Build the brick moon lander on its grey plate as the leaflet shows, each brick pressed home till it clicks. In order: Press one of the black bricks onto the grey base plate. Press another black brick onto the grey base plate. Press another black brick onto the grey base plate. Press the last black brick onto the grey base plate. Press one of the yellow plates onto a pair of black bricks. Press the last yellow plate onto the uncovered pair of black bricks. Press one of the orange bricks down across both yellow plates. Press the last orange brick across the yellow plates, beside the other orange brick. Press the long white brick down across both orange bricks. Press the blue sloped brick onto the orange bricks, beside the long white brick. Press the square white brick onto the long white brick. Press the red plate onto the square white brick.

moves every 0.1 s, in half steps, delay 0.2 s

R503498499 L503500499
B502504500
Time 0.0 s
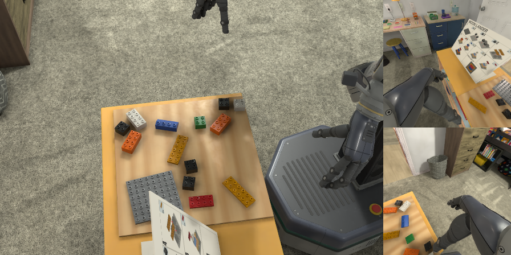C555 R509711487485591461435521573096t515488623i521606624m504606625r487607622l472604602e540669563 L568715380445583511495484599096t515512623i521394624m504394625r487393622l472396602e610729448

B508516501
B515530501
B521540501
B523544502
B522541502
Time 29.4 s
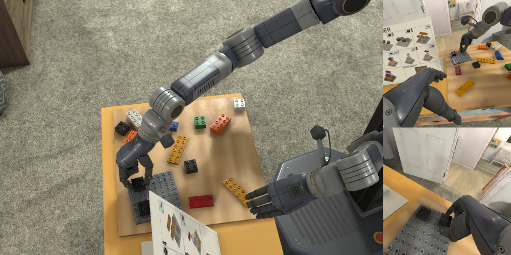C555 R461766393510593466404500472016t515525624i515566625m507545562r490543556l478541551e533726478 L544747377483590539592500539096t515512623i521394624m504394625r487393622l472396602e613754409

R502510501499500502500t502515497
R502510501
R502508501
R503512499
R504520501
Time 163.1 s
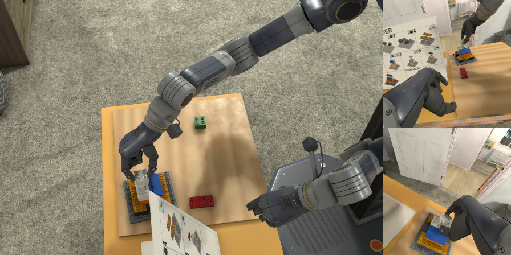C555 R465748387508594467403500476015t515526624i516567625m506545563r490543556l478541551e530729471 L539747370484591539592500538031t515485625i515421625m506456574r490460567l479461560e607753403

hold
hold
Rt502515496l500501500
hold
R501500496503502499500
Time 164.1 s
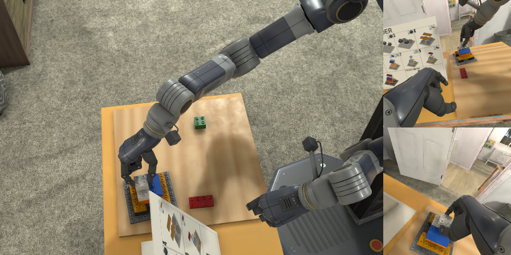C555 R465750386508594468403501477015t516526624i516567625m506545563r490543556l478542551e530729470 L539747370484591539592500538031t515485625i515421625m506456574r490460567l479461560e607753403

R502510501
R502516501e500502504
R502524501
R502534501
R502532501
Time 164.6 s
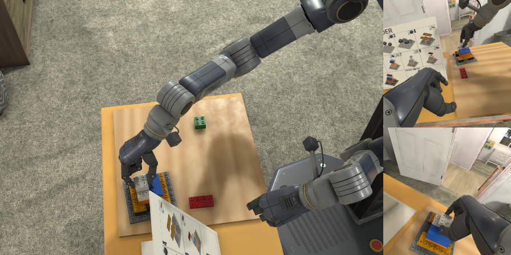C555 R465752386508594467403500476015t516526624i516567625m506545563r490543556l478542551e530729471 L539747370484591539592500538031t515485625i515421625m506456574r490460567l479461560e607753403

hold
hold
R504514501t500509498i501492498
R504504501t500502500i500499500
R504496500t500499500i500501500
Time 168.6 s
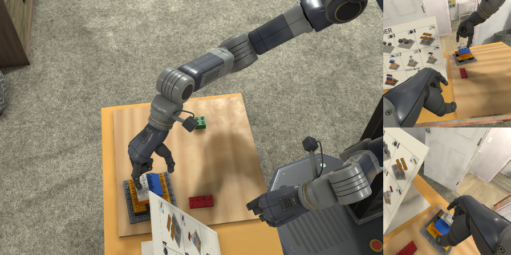C555 R476746385518595475422499438041t515508620i515583619m506544574r490541566l479539559e528728474 L539747370484591539592500538031t515485625i515421625m506456574r490460567l479461560e607753403

R534518496501466503500t500504491i500498492
R532518496501466503500t499501498i499501501
R534518496502466501500t500504498i500497499m500500499r500500499
R534518496502466501500t500501500i500498499m500500501r500499500
R532518496501464503500t500503500i501496498m500500499r500500499l500500499
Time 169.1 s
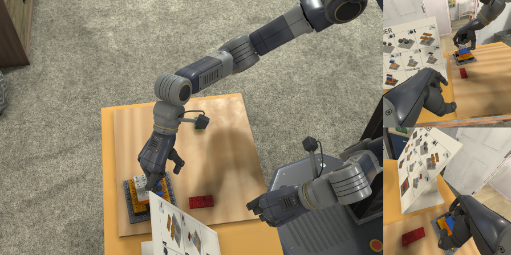C555 R485752384523596483446499416028t516517608i516576608m506544573r490541566l479539559e530729474 L539747370484591539592500538031t515485625i515421625m506456574r490460567l479461560e607753403

R532518496501464503500t500500499i500501500m500500501r500500501l500500501
R534516496501466503500i500501500
R534516496502466501500
R534518496502466501500e495492491
R532518496501466503500
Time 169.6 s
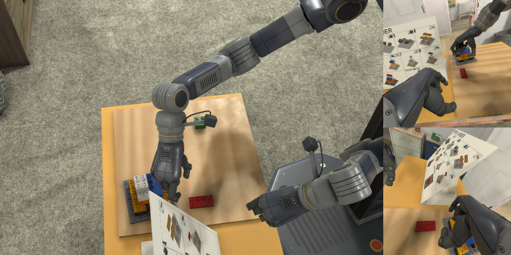C555 R494757383526596493477499403028t516517607i516577607m506544574r490540566l479539560e530729472 L539747370484591539592500538031t515485625i515421625m506456574r490460567l479461560e607753403

R532516496501466503500
R534518496501468503500
R529526498501472503500
R524536499502476501500
R513538499500486500500
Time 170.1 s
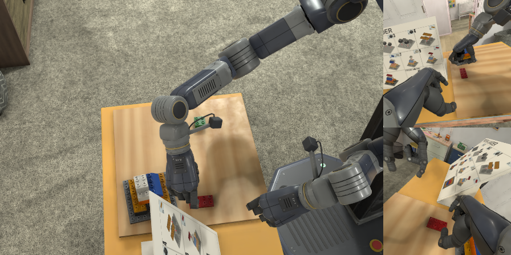C555 R501762383524597501505500400028t516517607i516577607m506544574r490540566l479539560e530729469 L539747370484591539592500538031t515485625i515421625m506456574r490460567l479461560e607753403

R504532500
R502518501
hold
hold
hold
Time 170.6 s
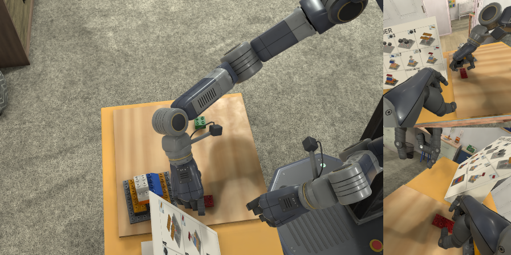C555 R503769383524597502511500401028t516517607i516577607m506544574r490540566l479539560e531730467 L539747370484591539592500538031t515485625i515421625m506456574r490460567l479461560e607753403

R503508499
R503520499500498500500
R503526499
R502524501
R502518501
R502512501
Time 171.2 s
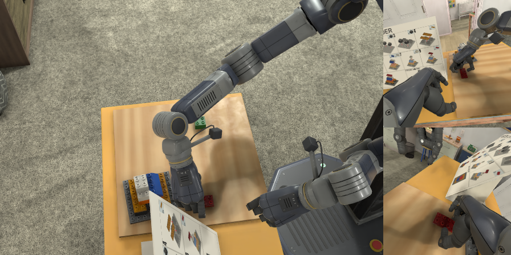C555 R503775382524597503512500401028t516517607i516577607m506544574r490540566l479539560e532731466 L539747370484591539592500538031t515485625i515421625m506456574r490460567l479461560e607753403

hold
hold
R502502501t500504500i500496500
Rt501505500
Ri501495500
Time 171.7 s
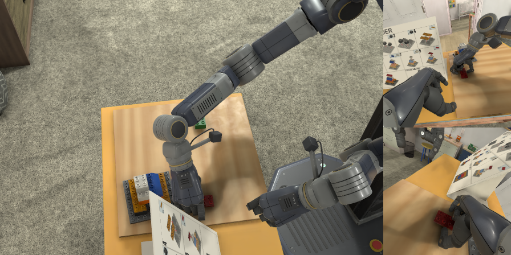C555 R503776382524597503512500401027t516518606i516576607m506544574r490540566l479539560e532731466 L539747370484591539592500538031t515485625i515421625m506456574r490460567l479461560e607753403

Ri500495500
Rt500502500i500495500
Rt500502500i501496500
Rt499497500i500496500
Ri500496500
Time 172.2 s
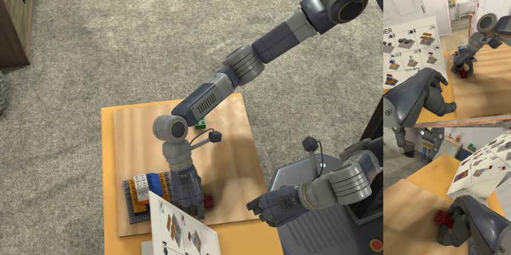C555 R503776382524597503512500401019t517522606i517568607m506544574r490540566l479539560e532731466 L539747370484591539592500538031t515485625i515421625m506456574r490460567l479461560e607753403

Ri500496500
Ri501495501
Rt500500501i500499499r500500499
Rt500504500i500497498m500500498r500500498l500500498
Rt501508499i501495497m500500497r500500497
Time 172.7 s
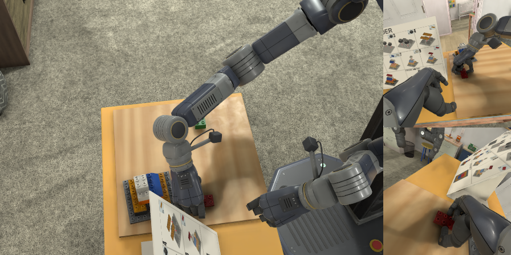C555 R503776382524597503512500401019t517520606i518563607m507544574r490540566l479539560e532731466 L539747370484591539592500538031t515485625i515421625m506456574r490460567l479461560e607753403

Ri501494497m500500497r500500497l501500497
R502498501t500508498i502491497m500500497r500500497
R503486499m500500497r500500497l501501498
R502468501500502500500t499506497m500500497r500500497l500500498
R493450501500510500500t499503497i501492496m500500497r500500497l500500498
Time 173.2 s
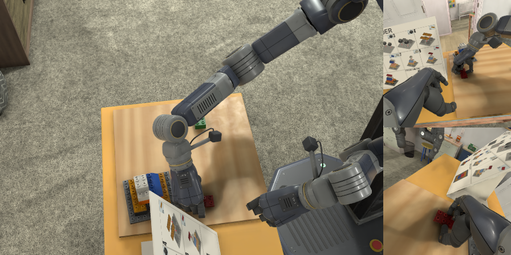C555 R503775382524597503512500401016t518524608i518565609m507544570r490540562l479540556e532731466 L539747370484591539592500538031t515485625i515421625m506456574r490460567l479461560e607753403

R486440503500518500500t499501498i500494497m500500497r500500497l500500498e485482511
R477444504501524498500m500500497l500501498
R473454504501530498500r499501499l500501498
R468462504501534498500
R468464504501536498500
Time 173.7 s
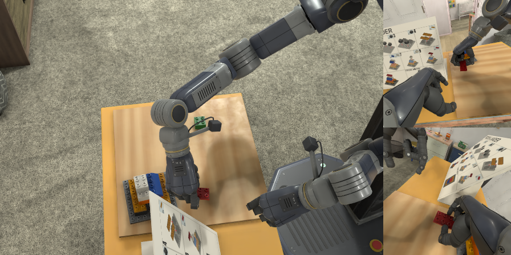C555 R497760383525597498490501401017t517523607i517565608m507544565r490541558l479541553e530728470 L539747370484591539592500538031t515485625i515421625m506456574r490460567l479461560e607753403

R468470504501536498500r500502499
R469476503501536498500
R471478503501536498500
R470478505501536498500
R468480504503536499500
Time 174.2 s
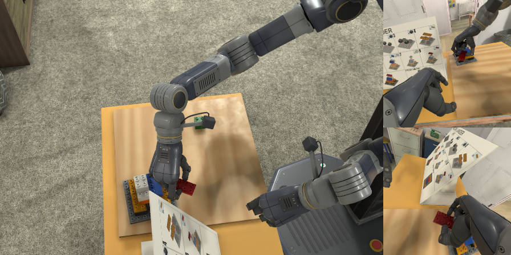C555 R489754383526596491460502409017t517523607i517565608m507544565r490543557l478541552e529727472 L539747370484591539592500538031t515485625i515421625m506456574r490460567l479461560e607753403

R469482503503536499500
R471482503501536498500e492490503
R468482504501536498500
R468484504501536498500
R471484503501536498500
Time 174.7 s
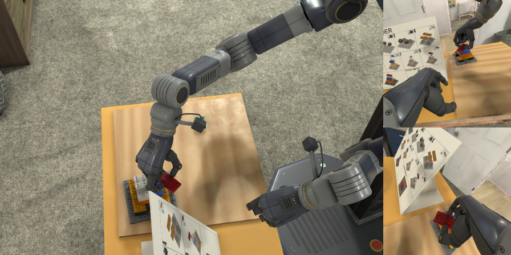C555 R479749384523596483431504428017t517523607i517565608m507544565r490543557l478541552e527725473 L539747370484591539592500538031t515485625i515421625m506456574r490460567l479461560e607753403

R471484503502536501500
R471484503503536499500
R471484503501536498500
R469486503501536498500
R473498502501532498500
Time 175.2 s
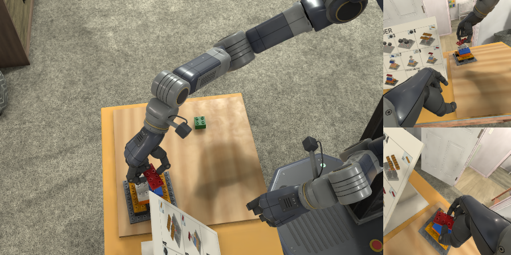C555 R469744385517596476409506459017t517523607i517565608m507544565r490543557l478541552e525722470 L539747370484591539592500538031t515485625i515421625m506456574r490460567l479461560e607753403

R478512502500526500500
R488526502502516501500
R497532501
R502520501
hold
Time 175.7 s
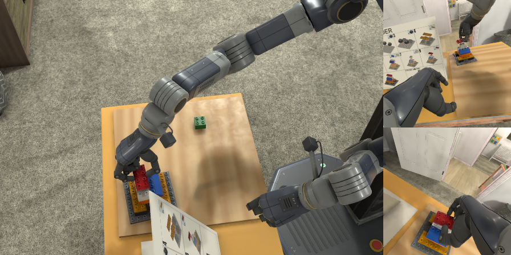C555 R465750385514596475403508475017t517523607i517565608m507544565r490543557l478541552e526722467 L539747370484591539592500538031t515485625i515421625m506456574r490460567l479461560e607753403

hold
hold
Rt498502498i501494498
R501500503493502501500
R500502504486504503500e507516520
R500504504486504503500
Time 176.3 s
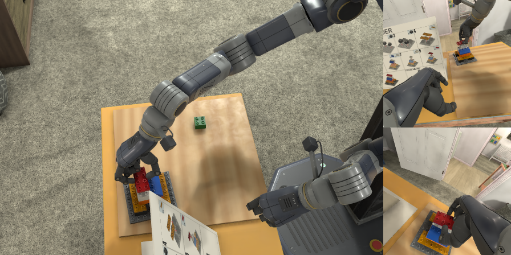C555 R465750385513595473403506475017t516523607i517565608m507544565r490543557l478541552e526723468 L539747370484591539592500538031t515485625i515421625m506456574r490460567l479461560e607753403

R501506503491502501500
R502508501
R503508499
R503508499
R502508501
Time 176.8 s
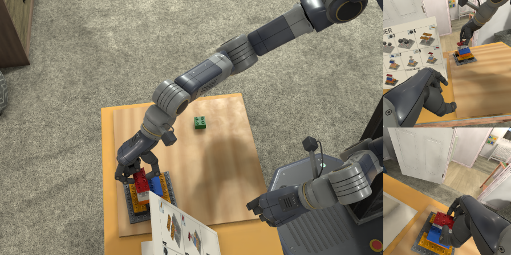C555 R464752385512593466403504477017t516523607i517565609m507544565r490543557l478541552e528726471 L539747370484591539592500538031t515485625i515421625m506456574r490460567l479461560e607753403

R502508501
R502508501t499503498i501493497m500501499
Rt500504499i502492497r500500499l500501499
Rt500505498i502491496m500501499
Rt500506498m500500499
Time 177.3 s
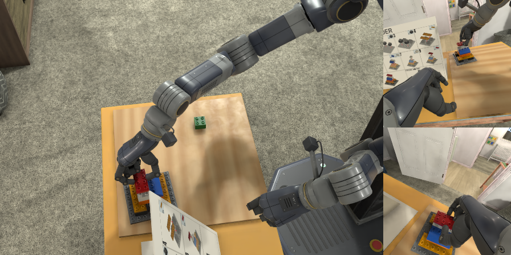C555 R464752385512593466403504477017t517523607i518565608m507545564r490543557l478542552e528727471 L539747370484591539592500538031t515485625i515421625m506456574r490460567l479461560e607753403

Rt499506497i501490496
R503504499t499503498i500494498
R502500501t500499500i500499500m500500501
R502496501t500498500i500501500
R502492501t500496500i500503500
R504484500t500496500i500504500
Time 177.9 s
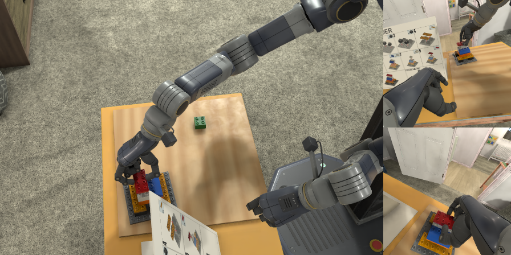C555 R464752385512593466403504477018t517522607i518566609m507545564r490543556l478542551e528726471 L539747370484591539592500538031t515485625i515421625m506456574r490460567l479461560e607753403

R504476500i499507500m500499503r500498502l500499501
R503480499508498501500t500506499i499496499m500499510r500498510l501497508
R503496497520496499500t500506499i500494499
R504504500522496500500
Rt500503500l500500502
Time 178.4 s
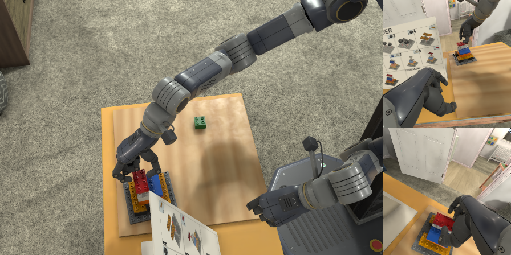C555 R465749385512595473403506476016t517524606i517566608m507544573r490540565l479539558e526723468 L539747370484591539592500538031t515485625i515421625m506456574r490460567l479461560e607753403

R502498501
Rt501503500
Rt501503500i501495500
Rt500504500
Rt500504500i500495500
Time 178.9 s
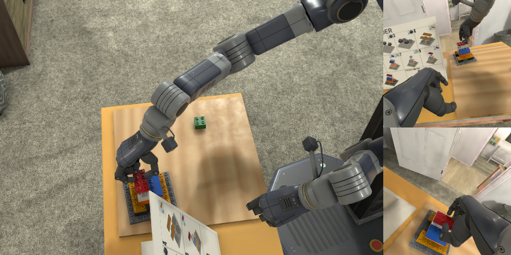C555 R465749386512597478403507475011t518528606i518563608m507544574r490541566l479539560e525721467 L539747370484591539592500538031t515485625i515421625m506456574r490460567l479461560e607753403

Rt500504500i500495500
Rt500503500i500495500
Rt500503500i501495500
Rt500503500i501495500
Rt500503500
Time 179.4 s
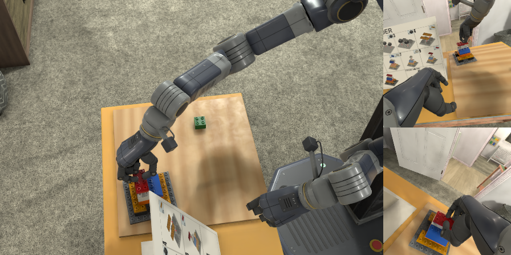C555 R465749386512597478403507475000t517534607i519554608m507544574r490541566l479539560e526721467 L539747370484591539592500538031t515485625i515421625m506456574r490460567l479461560e607753403

Rt500503500i500497500
Rt500504500
R502502501t500504500
R502510501t500505500
R502518501t500501499i500499499
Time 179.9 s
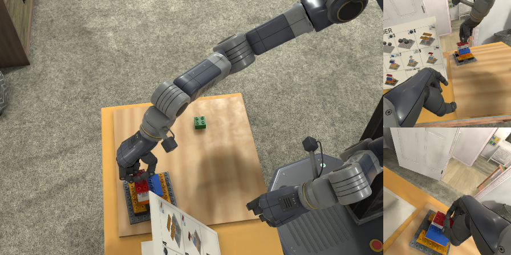C555 R465749386512597478403507475000t517539607i519551608m507544574r490541566l479539560e526722467 L539747370484591539592500538031t515485625i515421625m506456574r490460567l479461560e607753403

R502522501t501502498i501497498m500500498r500500498l500500499
R504532501503500499500t501505496i501495497m500500497r500500497l501500498
R504540501t501512493i502488493m500500497r500500497l501500497
R506542500503500499500t502519488i503484489m500500497r500500497
R506542502501500503500m500500497r500500497l501500497
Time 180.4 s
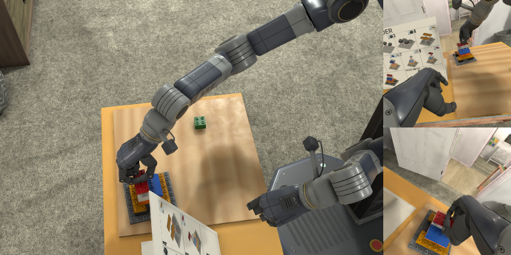C555 R464752385511597477403505475000t518539605i520550605m507544571r490540564l479539558e526723467 L539747370484591539592500538031t515485625i515421625m506456574r490460567l479461560e607753403

R506540500501500509500i503484490m500500497r500500497
R506540500500500515500m500500497r500500497l500501498
R506540500502500512500m500500497r500500497l500500498e514526519
R506540502503500503500m500500497l500501498
Rm500500497r500501498l500501498
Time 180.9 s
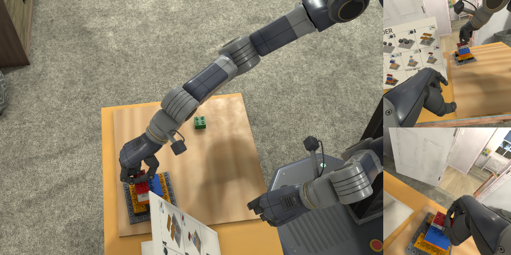C555 R464752385498596473404491475000t518540604i520550605m507544566r490540559l479539553e529727471 L539747370484591539592500538031t515485625i515421625m506456574r490460567l479461560e607753403

Rr500501498
Rm500501498l500501499
R504528501t502516492i503486492m500501500
R504504501t501507497i501496498m500499504r500500503l500500503
R504486501t500496501i499507501m500499505r499501505l501498507
R504470500t499491502i498512502m499499509r500499507 L502498501
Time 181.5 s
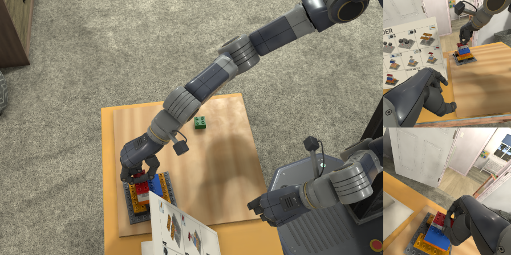C555 R464752385499597474403493475000t518540604i520550606m507545564r490541557l478541552e528727471 L539747370484591539592500538031t515485625i515421625m506456574r490460567l479461560e607753403

R516458509i498510502l500500503
R532464522t499487501i498514501m500500505r500500502l500500502
R549470534t498482502i497518501r500500502
R561468546t497483509i497523513m500500501e513520542
R572466552t498481515i498521517e515520545
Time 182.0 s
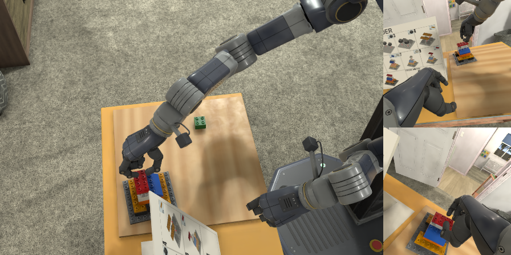C555 R470743390499597475403493475018t517524607i517571608m506543574r490541565l479539559e529728474 L539747370484591539592500538031t515485625i515421625m506456574r490460567l479461560e607753403

R575464556t502482514e518522542
R574468553t503488508i501505504e517520533
R565470547t501495503i500503501e515514527
R552476538t500498501e510510519
R539482526t499499500e506506513
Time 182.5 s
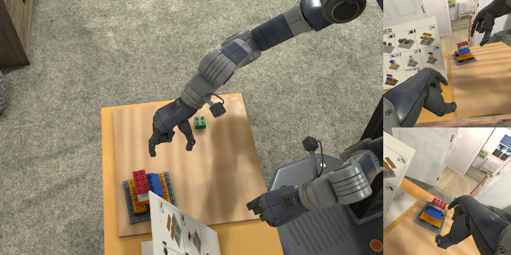C555 R488735403499597475403492475053t517500624i515592625m506543574r490540566l479539559e533734485 L539747370484591539592500538031t515485625i515421625m506456574r490460567l479461560e607753403

R524490516t498499500
hold
hold
R503498499
hold
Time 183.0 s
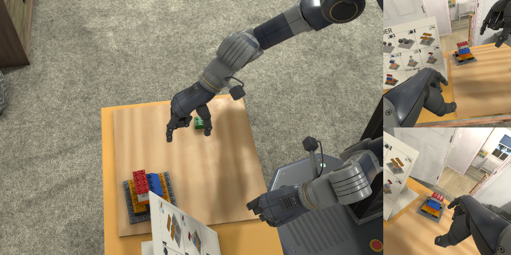C555 R494732408500597475403493475055t515499625i515595625m506543574r490540566l479539559e534734487 L539747370484591539592500538031t515485625i515421625m506456574r490460567l479461560e607753403

hold
hold
hold
hold
hold
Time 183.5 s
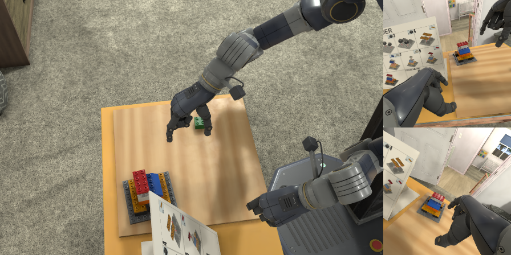C555 R495732408500597475403493475055t515499625i515595625m506543574r490540566l479539559e534734486 L539747370484591539592500538031t515485625i515421625m506456574r490460567l479461560e607753403

hold
hold
hold
hold
hold
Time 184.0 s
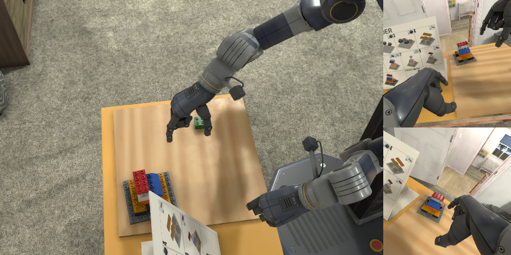C555 R495732408500597475403493475055t515499625i515595625m506543574r490540566l479539559e534734486 L539747370484591539592500538031t515485625i515421625m506456574r490460567l479461560e607753403

done
